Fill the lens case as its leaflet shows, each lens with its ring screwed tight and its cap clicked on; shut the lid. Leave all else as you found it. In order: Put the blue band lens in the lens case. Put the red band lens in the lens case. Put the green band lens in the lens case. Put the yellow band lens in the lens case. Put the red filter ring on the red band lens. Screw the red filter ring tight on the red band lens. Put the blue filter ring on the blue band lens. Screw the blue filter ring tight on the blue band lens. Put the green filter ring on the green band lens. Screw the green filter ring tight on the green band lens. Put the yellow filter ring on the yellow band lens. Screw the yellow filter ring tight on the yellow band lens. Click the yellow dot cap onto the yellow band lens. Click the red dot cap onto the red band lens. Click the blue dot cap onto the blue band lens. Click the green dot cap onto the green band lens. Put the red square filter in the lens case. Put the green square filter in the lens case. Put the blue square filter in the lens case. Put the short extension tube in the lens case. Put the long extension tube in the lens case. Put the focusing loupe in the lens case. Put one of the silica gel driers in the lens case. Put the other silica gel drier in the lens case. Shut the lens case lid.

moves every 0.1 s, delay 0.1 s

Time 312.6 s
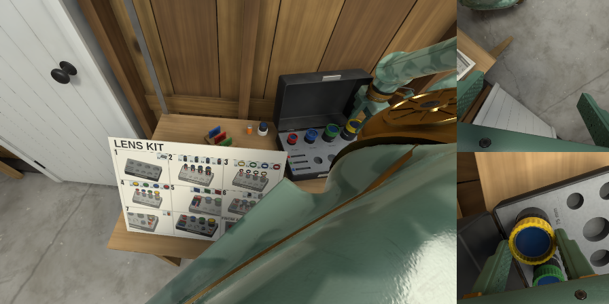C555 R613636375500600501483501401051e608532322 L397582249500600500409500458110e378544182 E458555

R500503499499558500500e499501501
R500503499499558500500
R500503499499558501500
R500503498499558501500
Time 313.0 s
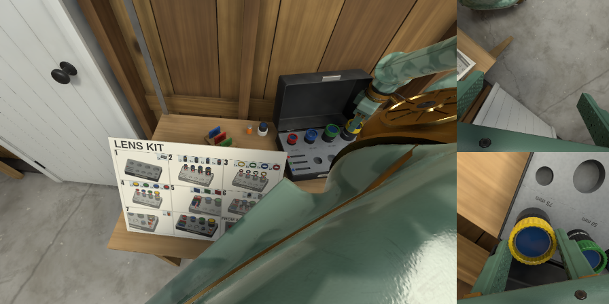C555 R613637376500600501416501446051e607532322 L396582249500600500409500458110e378545182 E458555

R500503499499558500500
R499503499499558500500
R499503498500558501500
R499503498500558501500
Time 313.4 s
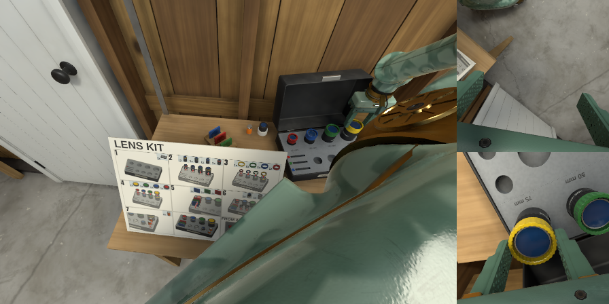C555 R613637375501600501403500526051e606531323 L397582249500600500409500458110e378545182 E458555

R499503499499558501500
R499503499499558501500
R499503499500558500500
R499503499500558500500
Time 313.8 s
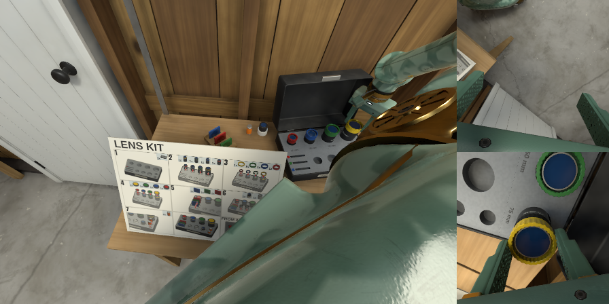C555 R613637375500600500454500589051e606531324 L397582249500600500409500458110e378545182 E458555

R499503499500558500500
R499503499500556500500
R499503499500543500500
R499503499500528500500e501502499
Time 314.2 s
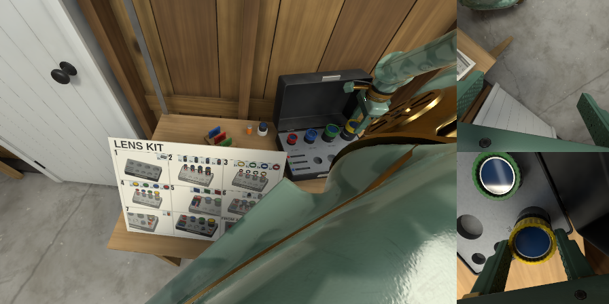C555 R613637375500600500527500596051e605530325 L397582249500600500409500458110e378545182 E458555

R499503500500514500500
hold
hold
hold
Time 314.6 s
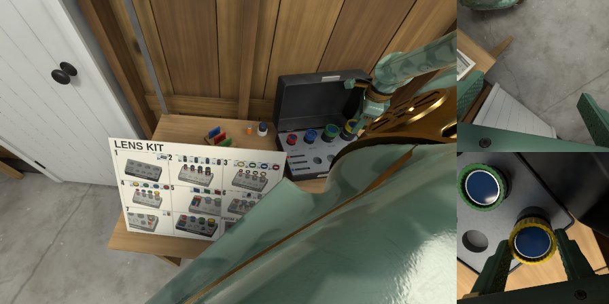C555 R613637375500600500539500592051e605531325 L396582249500600500409500458110e378545182 E458555

R499502500500500500514
R499501500500500500509
hold
R500499500501498500500
R500498499501487500500
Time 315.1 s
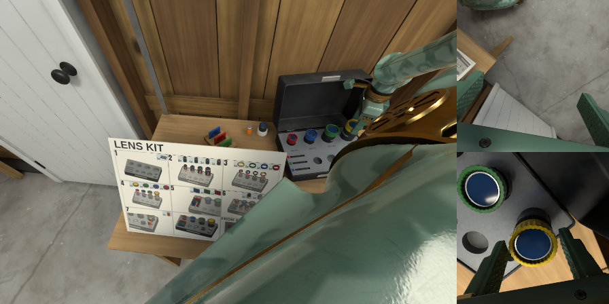C555 R613637375500600500539500592060e605531325 L396582249500600500409500458110e378545182 E458555

R500498499500474500500
R500499500500460500500
R500499500500449500500
R500499500500443500500
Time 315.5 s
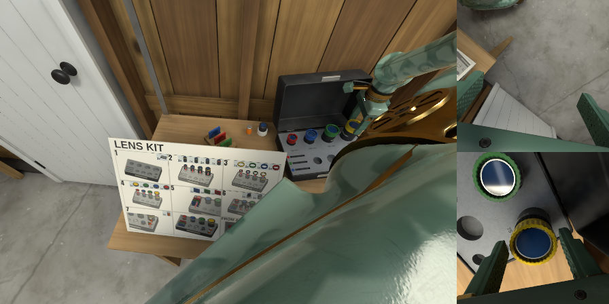C555 R613637375500600500496500600060e606530324 L396582249500600500409500458110e378545182 E458555

R500500499499442500500
R500500499499443500500
R500500500500443501500
R500500500500442501500
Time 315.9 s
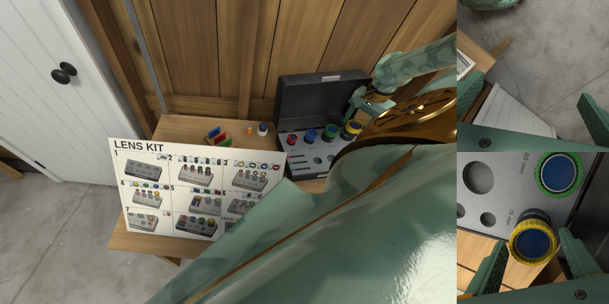C555 R613637375500600500423500564060e606531323 L396582249500600500409500458110e378545182 E458555

R500500500500442500500
R500499500500443500500
R501499499500443500500
R501500500500442500500
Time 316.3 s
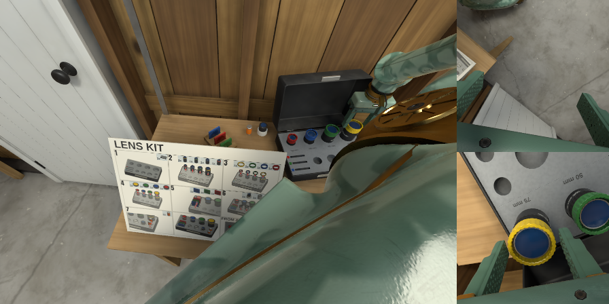C555 R613637375500600500401500486060e607532323 L396582249500600500409500458110e378545182 E458555

R500500500500442500500e503504496
R500500500500443500500
R500500499500443500500
R500499500500443500500
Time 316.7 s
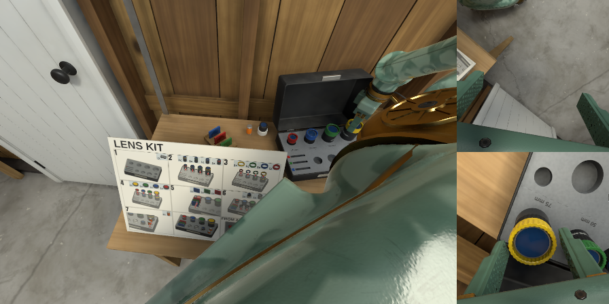C555 R613636375500600500444500417060e608532321 L397581249500600500409500458110e378544182 E458555

R500500500500443500500
R500500500500443501500
R500500499500442501500
R500499499500442500500
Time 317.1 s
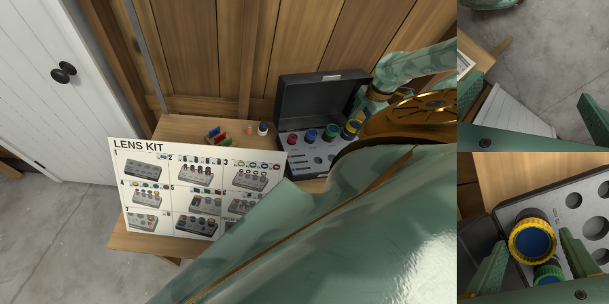C555 R613636375500600500523500403060e608533321 L397582249500600500409500458110e378544182 E458555

R500499500501445500500
R500500500500458500500
R501500500500472500460
R500500500500487500460
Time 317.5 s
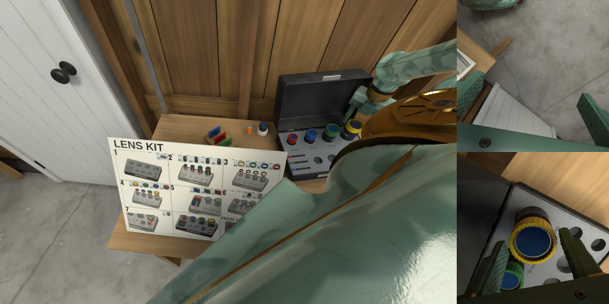C555 R613636375500600500580500440054e609534320 L397582249500600500409500458110e378544182 E458555

R500500500500496500490
R500500500500500500490
R500500500500502500490
R500501500501513500500
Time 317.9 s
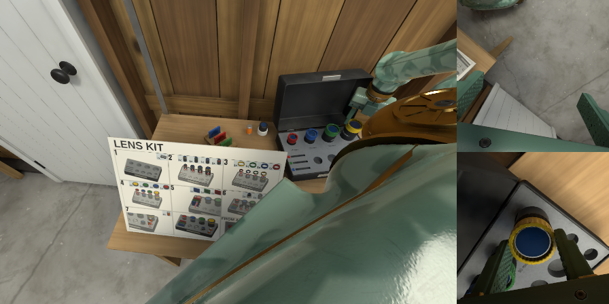C555 R613636375500600500584500446049e609534320 L397582249500600500409500458110e378544182 E458555

R500502500500526500500
R500503500500541500500
R500503500500551500500
R500503500500556500500
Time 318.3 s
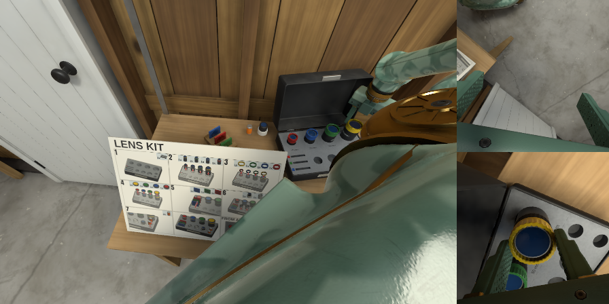C555 R613636375500600500553500415049e608533321 L397582249500600500409500458110e378544182 E458555

R500503500500557500500
R500503499500558500500e500501501
R500503499500558500500
R500503499500557500500
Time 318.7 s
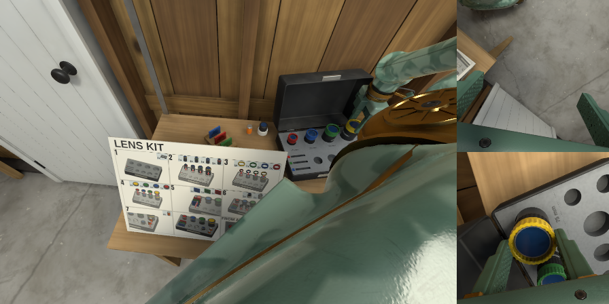C555 R613637375500600501474500403049e608533321 L396582249500600500409500458110e378545182 E458555

R500503499499557500500
R500504499499558500500
R500504499499558500500
R500505498500558500500
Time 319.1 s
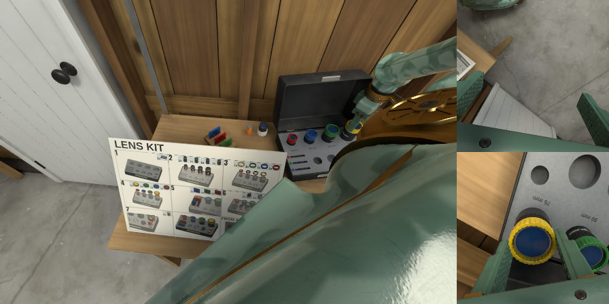C555 R613637376500600500412500453049e607533322 L396582249500600500409500458110e378545182 E458555

R500506498499558500500
R500507499499558500500
R500507498499557500500
R499508498499557500500
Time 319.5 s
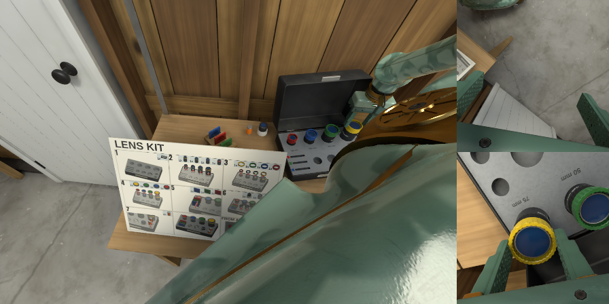C555 R613637376500600501406500533049e607532324 L397582249500600500409500458110e378545182 E458555

R499508498499557500500
R499509498499557500500
R499509499499558500500
R499509499499558500500
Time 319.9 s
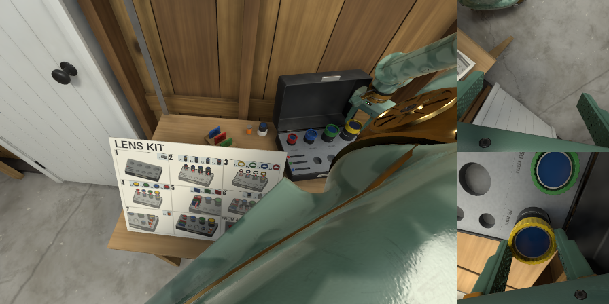C555 R614637376500600501460499592049e606531325 L397582249500600500409500458110e378545182 E458555

R499510499499555500500
R499510499499543500500
R500510499499529500500
R500510499500517500500
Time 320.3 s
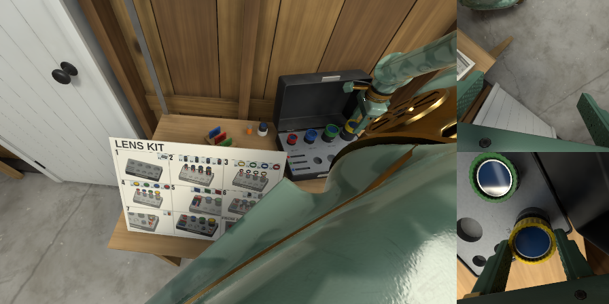C555 R613637376500600501527499596049e605531326 L397582249500600500409500458110e379545183 E458555

R500510499500509500500
R499510499499505501500
hold
hold
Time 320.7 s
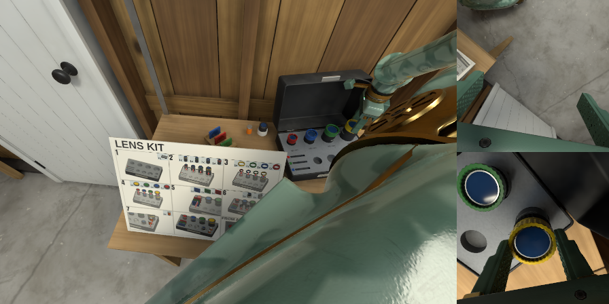C555 R614637376500600501538499592049e605531326 L397582249500600500409500458110e378545183 E458555

R499506499499500500514
R499502498499500500512
R500499500500501500500
R501496500501500500500e503499496
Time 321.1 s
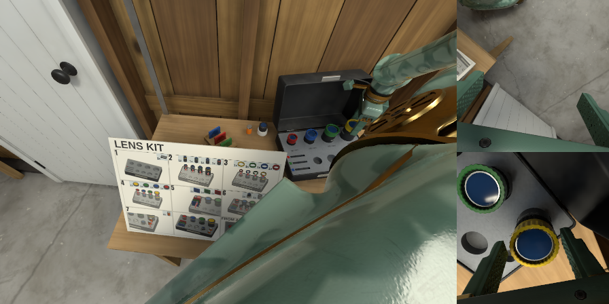C555 R613638375500600500538500592061e605530325 L396582249500600500409500458110e378545182 E458555

R500497499500492500500
R500498499500484500500
R500499500500480500500
R500499500500479500500
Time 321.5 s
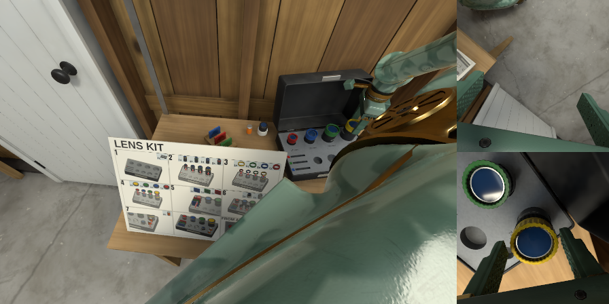C555 R613636375500600500525499597061e606530324 L397582249500600500409500458110e378544182 E458555

R500498499500478500500
R500496499500478500500
R500493500500479501500
R498490500500479500500
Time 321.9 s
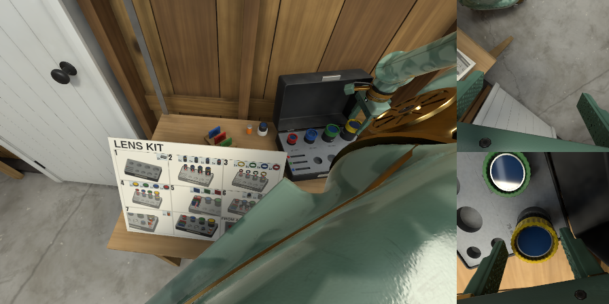C555 R613635375500600500493500600061e606529323 L397582249500600500409500458110e378544182 E458555

R489488496500478500500
R477489491499474500504
R467495488499469500500
R461501486500464500500
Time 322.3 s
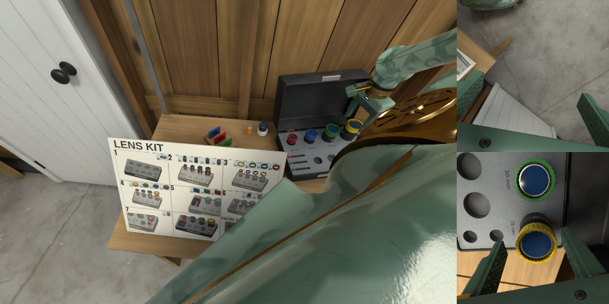C555 R607631373500600500459500591065e607525321 L397582249500600500409500458110e378544182 E458555

R458504485500461501500
R456505485500459501505
R454505484500458500500
R455504484500458500500
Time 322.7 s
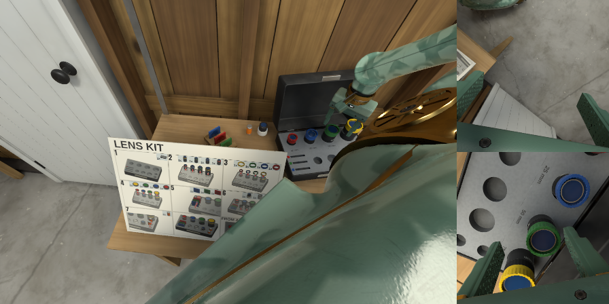C555 R589633367500600500416500554070e607525321 L397582249500600500409500458110e378544182 E458555

R453504483499456500500
R452505483499455501509
R451506483500455501500
R452505483500456500500
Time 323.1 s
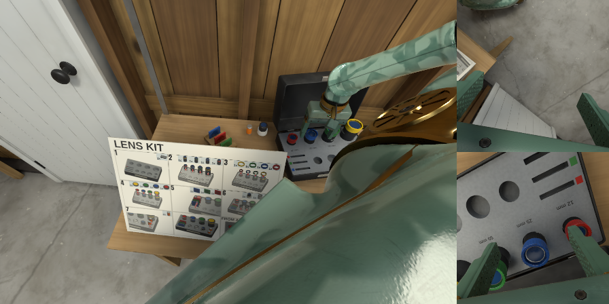C555 R569635360500600500400500492079e605529325 L397582249500600500409500458110e378544182 E458555

R456504484500459500500
R461504486500463500500
R472503490500473500500
R482502493500483500500
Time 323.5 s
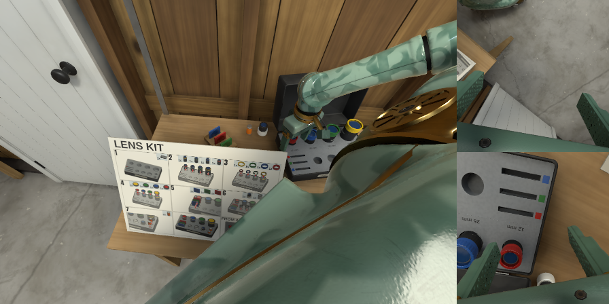C555 R551637354500600500421501439079e602537329 L397582249500600500409500458110e378544182 E458555

R491501496500492501500
hold
hold
hold
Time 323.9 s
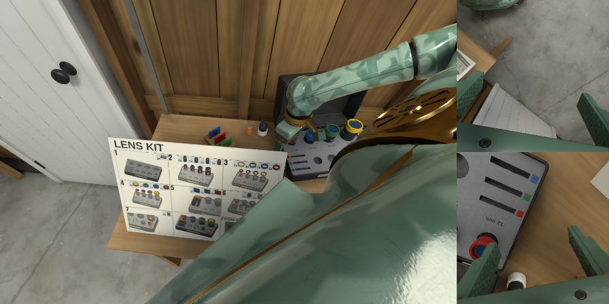C555 R548637353500600500428500431079e601539329 L397582249500600500409500458110e378544182 E458555

hold
hold
R501499500
hold
R501500500
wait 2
B500500499
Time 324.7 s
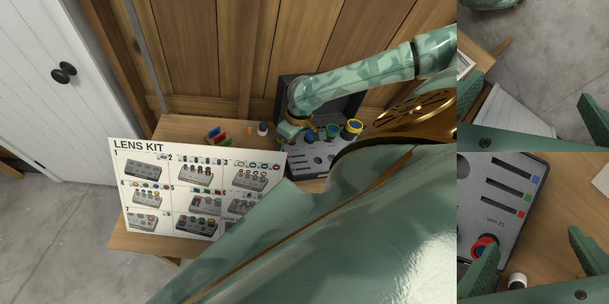C555 R548637353500600500428500431079e601538329 L397582249500600500409500458110e378544182 E458555

B500500493
B499499482
B499499468
B498498456
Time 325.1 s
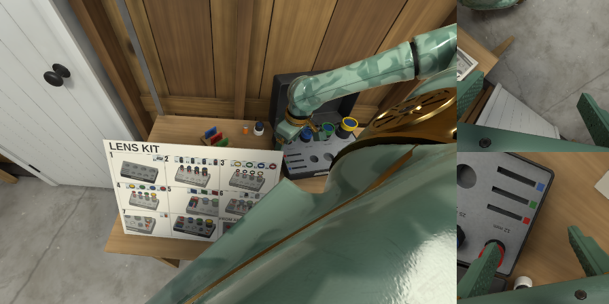C555 R548637353500600500428500431079e601538329 L397582249500600500409500458110e378544182 E458555

B498498445
B498498435
B498498428
B497497423
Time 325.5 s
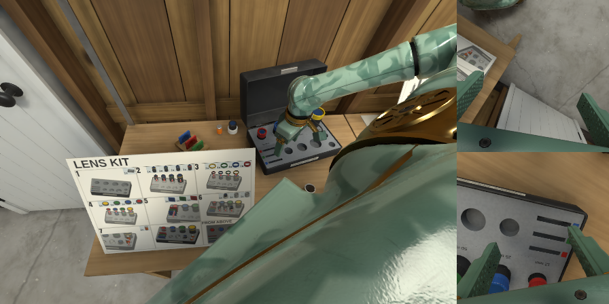C555 R548637353500600500428500431079e601538329 L397582249500600500409500458110e378544182 E458555

B497497421
B497497422
B497497425
B497498431
